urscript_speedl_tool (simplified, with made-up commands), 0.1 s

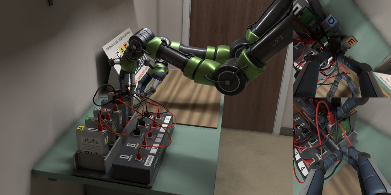R -28 555 1214, -59 69 -42, -59 -1 81, 0, tips 0 -9 147, 12 6 149, -12 5 148. L -104 516 1168, -24 97 -6, -42 -5 91, 13, tips 0 -4 139, 12 -17 146, -12 -51 147. Base. Camera 690, -1 43 90, 100 2 0

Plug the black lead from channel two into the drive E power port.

right: speedl(in_tool([0.000, 0.000, 0.000, 0.00, 0.00, 0.00]), a=5)
right: rq_move(254)
right: set_thumb([0.000, 0.062, -0.034])
right: set_index([0.000, -0.048, -0.024])
right: set_middle([0.000, -0.050, -0.025])
left: speedl(in_tool([0.000, 0.000, 0.000, 0.00, 0.00, 0.00]), a=5)
left: rq_move(226)
left: set_thumb([0.000, 0.000, 0.000])
left: set_index([0.000, 0.000, 0.000])
left: set_middle([0.000, 0.000, 0.000])
set_base([0.000, 0.000, 0.00])
